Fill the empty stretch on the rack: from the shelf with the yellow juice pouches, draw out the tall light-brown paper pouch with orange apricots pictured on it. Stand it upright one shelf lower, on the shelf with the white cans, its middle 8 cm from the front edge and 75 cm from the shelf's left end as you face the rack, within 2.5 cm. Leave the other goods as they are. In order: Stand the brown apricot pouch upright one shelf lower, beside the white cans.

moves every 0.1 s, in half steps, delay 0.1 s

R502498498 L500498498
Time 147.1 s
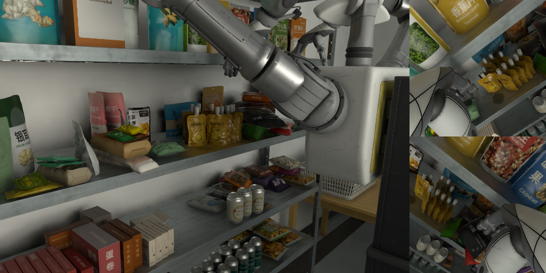C512 R592504538500600500429500571104t509490633i525612635m507613635r489613631e691457554 L534510491500600500571500429104t509510633i525388635m506387635r489387631e480460426

R504506511496498501500t501503501i500497501m500496500r500496500
R505518529489494504500t501507501i500493501m500493500r500493500
R509530550482492507500t502510500i500490500m500490500r500490500 L502500498
R512538567476490510500t502510500i500490499m500490500r500490500 L504500501
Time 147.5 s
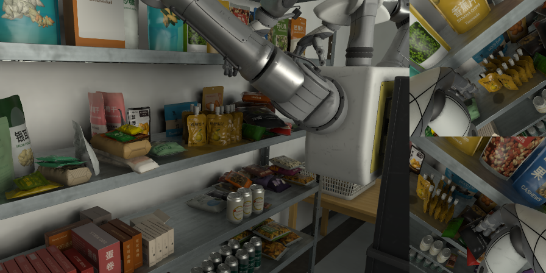C512 R592507544497600492427503568091t510497634i525604636m507606635r489606631e694465562 L534510491500600500571500429104t509510633i525388635m506387635r489387631e479460426

R513548575474488511500t502509500i500491499m500489500r500490500
R512556579473486515500t501509500i500491500m500489500r500490500
R510562579474488518500t502510500i500491500m500489500r500489500
R506564578478490520500t502510500i500490500m500489500r500489500
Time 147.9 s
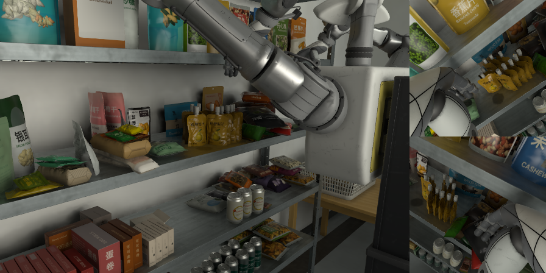C512 R594517559489596473421508560070t512508634i525594635m506593635r489594631e699488577 L534510491500600500571500429104t509510633i525388635m506387635r489387631e479460426

R499564575481492525500t502510500i500489500m500490500r500490500e517668528
R491564570486496530500t501503500i500495500m500495500r500495500
R484558564492500533500t500503500i500496500m500497500r500497500
R477548559498504534500t500503500
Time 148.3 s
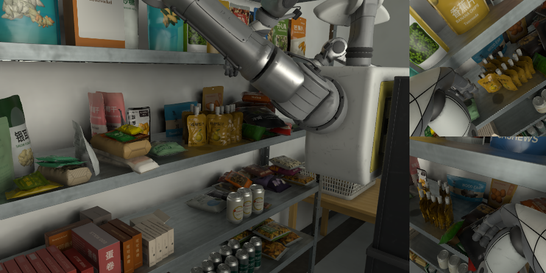C512 R592533576470586459417497555050t513517634i525583635m506583635r489583631e703534584 L534510491500600500571500429104t509510633i525388635m506387635r489387631e480460426

R470534555502508533500t500503500i500497500
R462524554506510534500t501511498i500493499m500496499r500499500
R456514553508512534500t500501500i501500500m500499500
R452504552510512534500i500502500m500501500
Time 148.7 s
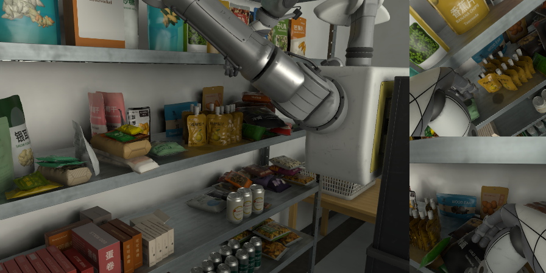C512 R583539589447576463424476560038t514524633i525578635m506579635r489582631e700555581 L534510491500600500571500429104t509510633i525388635m506387635r489387631e480460426

R448496553510514532500
R443490555511514530500m500501500
R441486556511514528500
R441484556511514526500
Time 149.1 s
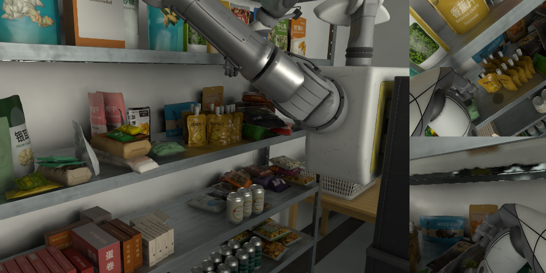C512 R572538600431566472435459563045t514520634i525581635m506582635r489582631e694564582 L534510491500600500571500429104t509510633i525388635m506387635r489387631e480460426

R441482556510514524500
R441480554509514520500
R441478556509514518500
R441478558508512514500
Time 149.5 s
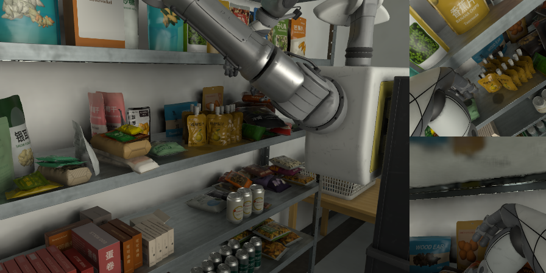C512 R557535615418555484450444566045t514520634i525581635m506582635r489582631e679572587 L534510491500600500571500429104t509510633i525388635m506387635r489387631e480460426

R441476558504512509500
R443474557503512507500
R446472553501510504500
R450474550500510502500
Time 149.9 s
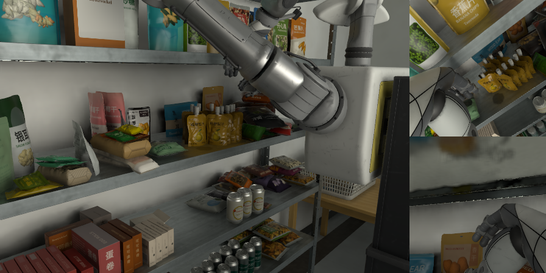C512 R546532627415551489456441568045t514520634i525581635m506582635r489582631e669571592 L534510491500600500571500429104t509510633i525388635m506387635r489387631e480459426

R458478541498510500500e445486523
R468480533498508500500
R480484521
hold
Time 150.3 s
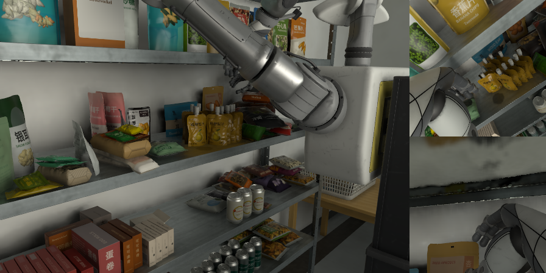C512 R537528635414551492459443571045t514520634i525581635m506582635r489582631e657568597 L534510491500600500571500429104t509510633i525388635m506387635r489387631e480459426

R500492500
R502494498500502500500
hold
hold
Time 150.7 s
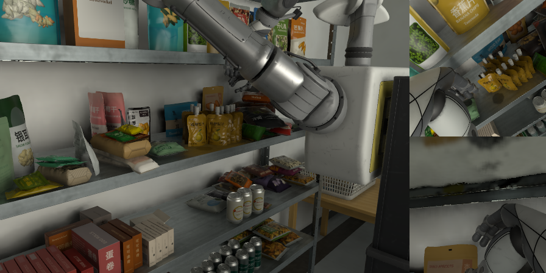C512 R536528636414551493460443571045t514520634i525581635m506582635r489582631e656567598 L534510491500600500571500429104t509510633i525388635m506387635r489387631e480459426

R489498506498502498500
R470498519493504495500
R453502526489504492500
R443508524488506488500
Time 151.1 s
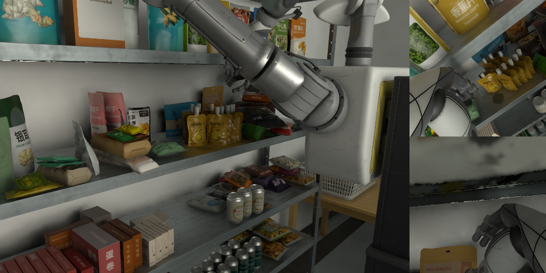C512 R531528640416554492459448575045t514520634i525581635m506582635r489582631e650564600 L535510491500600500571500429104t509510633i525388635m506387635r489387631e480459426

R439516511486506485500
R442524494484506485500
R451534481482504485500e449496503
R458540472484504487500
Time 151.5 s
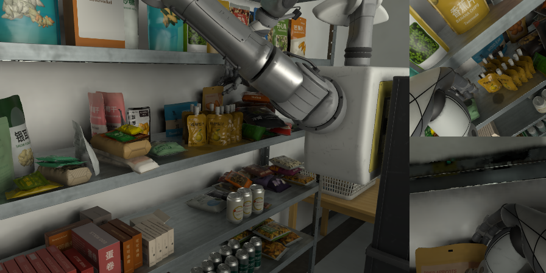C512 R519535640422562488457462582045t514520634i525581635m506582635r489582631e639560603 L534510491500600500571500429104t509510633i525388635m506387635r489387631e480459426

R465542469486504489500
R471542468490502490500
R478534474491502492500
R486526479493502493500
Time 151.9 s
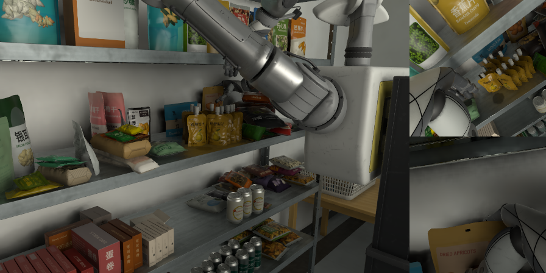C512 R512543635426565484456471585045t514520634i525581635m506582635r489582631e634562602 L534510491500600500571500429104t509510633i525388635m506387635r489387631e480459426

R493514484
R497506491
hold
hold
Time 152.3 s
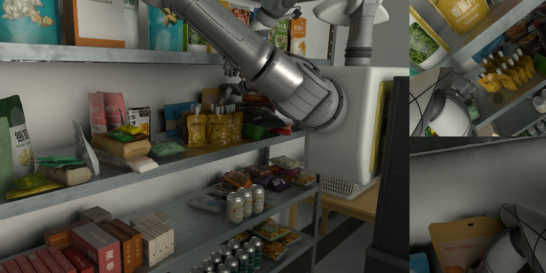C512 R511546633427567483456474586045t514520634i525581635m506582635r489582631e633562602 L534510491500600500571500429104t509510633i525388635m506387635r489387631e480459426

hold
hold
R501496496
R501494494
hold
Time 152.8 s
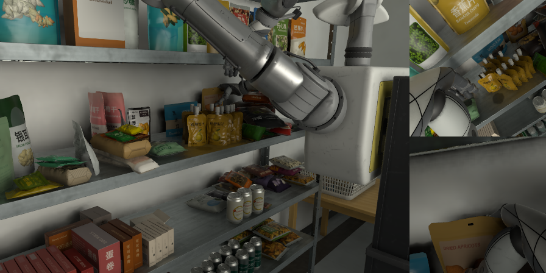C512 R511546633427567483456474586045t514520634i525581635m506582635r489582631e633562602 L534510491500600500571500429104t509510633i525388635m506387635r489387631e480459426

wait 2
Rt500501500r500499500
Rt501504500i500497500m500496500r500496500
Rt501505500i500496500m500495500r500495500
Ri500496500m500495500r500495500
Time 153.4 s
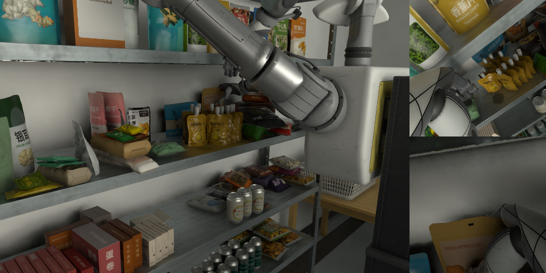C512 R511546633427567483456474586041t514522634i525580635m506579635r489579631e633562602 L534510491500600500571500429104t509510633i525388635m506387635r489387631e480459426

Rt501504500i500496500m500495500r500495500
Rt501504500i500496500m500495500r500495500
Ri500496500m500495500r500495500
Rt501504500i500496500m500495500r500495500
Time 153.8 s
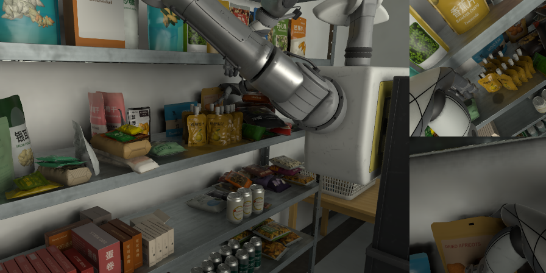C512 R511546633427567483456474586030t515527634i525574635m506572635r489573632e633562602 L534510491500600500571500429104t509510633i525388635m506387635r489387631e480459426

Rt501504500i500496500m500495500r500494500
Rt501505500i500496500m500495500r500494500
Rt501505500i500496500m500495500r500494500
Rt501505500i500496500m500495500r500494499
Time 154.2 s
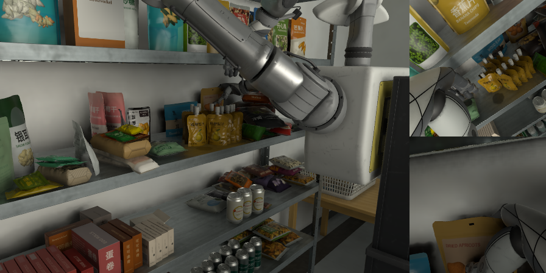C512 R511546633427567483456474586022t515530635i525570635m506567635r489568632e633562602 L534510491500600500571500429104t509510633i525388635m506387635r489387631e480459426

Rt501506500i500496500m500495500r500493499
Rt501507500i500495500m500494500r500494499
Rt501508499i500495500m500494499r500494500
Rt502509499i500495500m500494499r500494500
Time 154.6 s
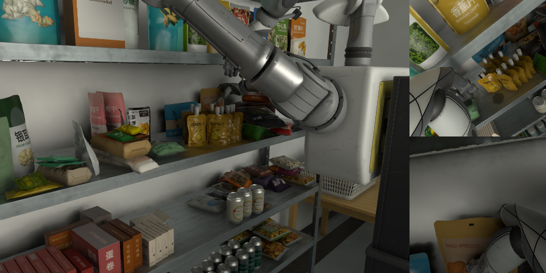C512 R511546633427567483456474586014t515533635i525565636m506561636r489562632e633562602 L534510491500600500571500429104t509510633i525388635m506387635r489387631e480459426

Rt501504499i500494500m500494500r500494499
Ri500494500m500494500r500493499
Ri500493499m500493499r500493499
Ri500492499m500494499r500493499
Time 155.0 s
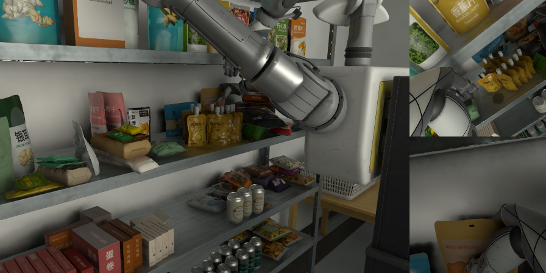C512 R511546633427567483456474586010t515532635i525560636m507556637r489557632e633562602 L534510491500600500571500429104t509510633i525388635m506387635r489387631e480459426

Ri499493499r500495499
Rt501506499m500497499
Rt502512497i498495498m499496498
Rt502518496i498493497m499495497
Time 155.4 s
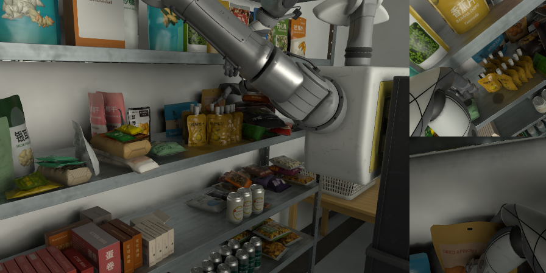C512 R511546633427567483456474586007t515531636i525556636m507553636r489554632e633562602 L534510491500600500571500429104t509510633i525388635m506387635r489387631e480459426

Rt502521495i498491497m499494497
Rt502518495
Rt502516495
Rt502516495
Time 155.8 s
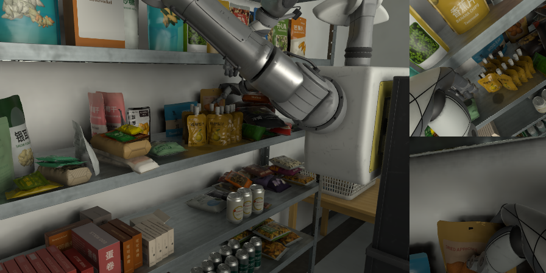C512 R511546633428567483456474586000t516537635i525554636m506552636r489553632e633562602 L534510491500600500571500429104t509510633i525388635m506387635r489387631e480459426

Rt502516495i498492497
Rt502516495
R501494496t502516495
R503482496500500502500t502516495
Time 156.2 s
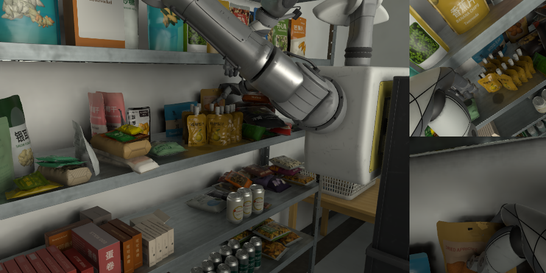C512 R511546633428567483456474586000t516537635i525553635m506554637r489553632e633562602 L534510491500600500571500429104t509510633i525388635m506387635r489387631e480459426

R503468496501500504500t502516495
R503458494503500507500t502516495e491494503
R505452493504498509500t502516495e492496501
R506452491504498513500t502516495
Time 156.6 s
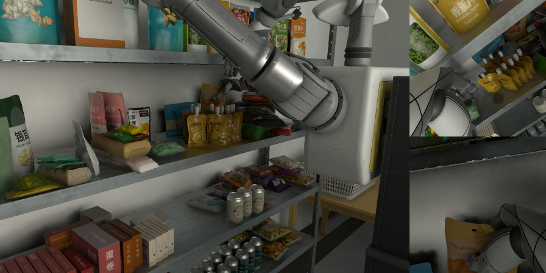C512 R511540632425565484457472586000t516537635i525553635m506553637r489552632e632561602 L534510491500600500571500429104t509510633i525388635m506387635r489387631e480459426

R508454487505498517500t502516495
R512458480508498524500t502516495
R516462468507498530500t502516495
R518470448504494533500t502516495
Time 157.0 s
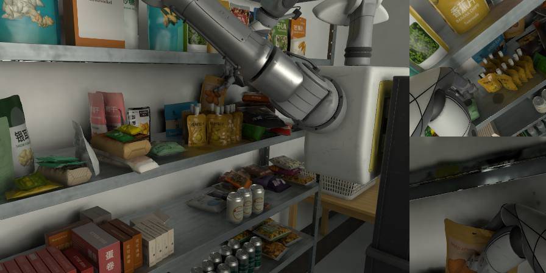C512 R513530629417554485460462583000t516537635i525553635m506554637r489551631e634562602 L534510491500600500571500429104t509510633i525388635m506387635r489387631e480459426

R518474432501492531500t502516495
R520478424501490527500t502516495e507554471
R525482419502490523500t502516495
R534488423503490519500t502516495
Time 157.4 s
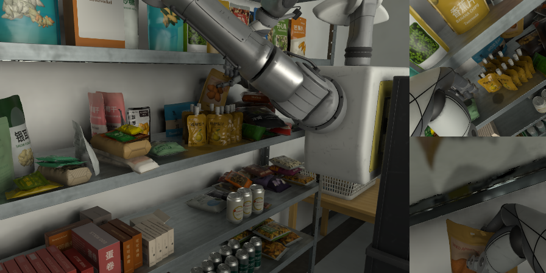C512 R517524613408534481465452580000t516537635i525553635m506553637r489552631e639576595 L534510491500600500571499429104t509510633i525388635m506387635r489387631e480459426

R547492429505490515500t502516495
R559492435506492513500t502516495
R563488442504492511500t502516495e550522481
R565482447501490506500t502516495e553508489
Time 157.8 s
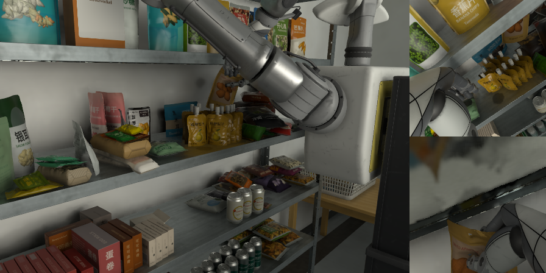C512 R527522601406526478466446577000t516537635i525553635m506553637r489552631e646581591 L534510491500600500571499429104t509510633i525388635m506387635r489387631e480459426

R564478449500486500500t502516495e557490498
R566480449497484495500t502516495e562476503
R566484449493480493500t502516495e568470504
R566494451492476490500t502516495e571470501
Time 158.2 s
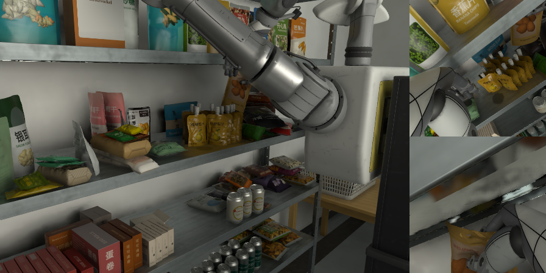C512 R541519590409526469459447574000t516537635i525553635m506553637r489552631e658581589 L534510491500600500571499429104t509510633i525388635m506387635r489387631e480459426

R564502451490472490500t502516495e569480492
R559510446488470490500t502516495e555490486
R555512441488470488500t502517495e542500481
R550512438492470488500t502517495e530504483
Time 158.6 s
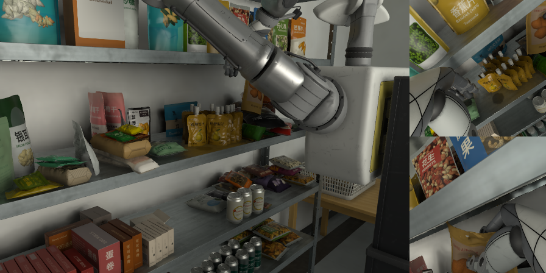C512 R557521576420530447440458567000t516537635i525553635m506553637r489552631e675576586 L534510491500600500571499429104t509510633i525388635m506387635r489387631e480460426

R548510436492472488500t502517495e525504486
R547508431494474487500t502517495e522500490
R547512429495474485500t502517495
R547532429495474483500t502517495
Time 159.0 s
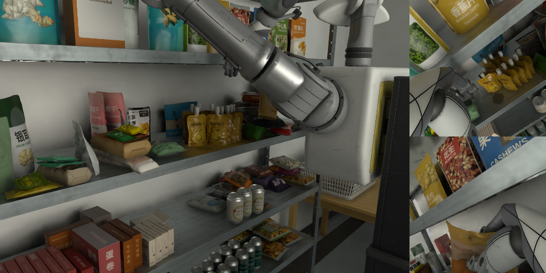C512 R566523564432533434426465558000t516536635i525553635m506553637r489552632e680576584 L534510491500600500571499429104t509510633i525388635m506387635r489387631e480460426

R542554437493478481500t502517495
R532574449493484482500t502517495
R522590459493488484500t502517495
R514598466492492486500t502517495
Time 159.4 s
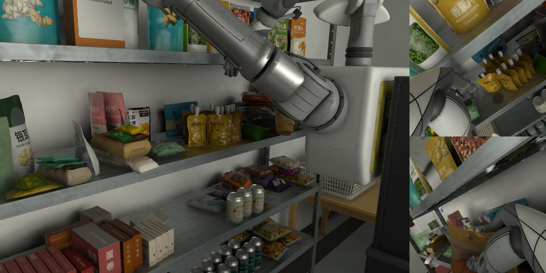C512 R575539550447537424415479549000t516537635i525553635m506553637r489552632e688584573 L534510491500600500571500429104t509510633i525388635m506387635r489387631e480460426

R508598467494494489500t502517495
R505598462496496491500t502517495
R497594459496500491500t502517495e522532433
R489592457496502491500t502517495
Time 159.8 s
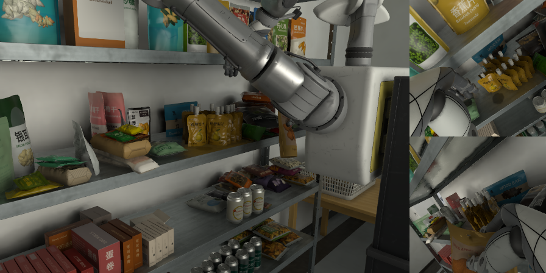C512 R576558544451537421413486547000t516537635i525553635m506553637r489552632e692592560 L534510491500600500571499429104t509510633i525388635m506387635r489387631e480460426

R481590458497504491500t502517495
R473590460498506489500t502517495
R464588465498508489500t502517495
R454586471499508492500t502517495
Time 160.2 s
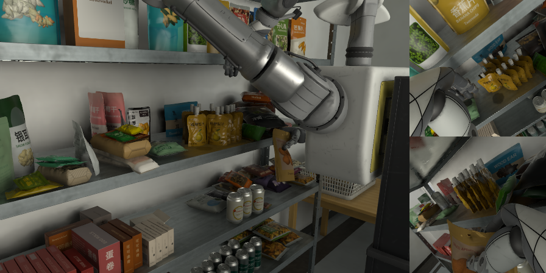C512 R570581534451538422414494551000t516537635i525553635m506553637r489552632e693601544 L534510491500600500571500429104t509510633i525388635m506387635r489387631e480460426

R448582474501508494500t502517495
R440576473503508494500t502517495
R434570470503508494500t502517495e445542466
R429562467505510495500t502517495
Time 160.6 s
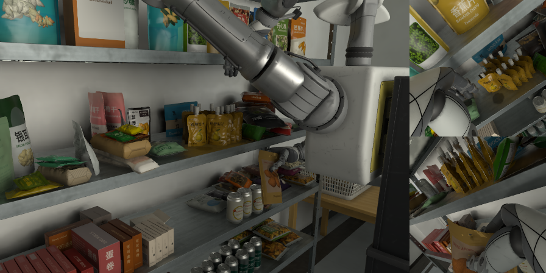C512 R557599528448540425417497556000t516537635i525553635m506553637r489553632e684609536 L534510491500600500571500429104t509510633i525388635m506387635r489387631e480460426

R426554462509510497500t502517495
R420546461513510498500t502517495e427538456
R415540462512512500500t502517495e420538449
R408530467514512503500t502517495e414534446
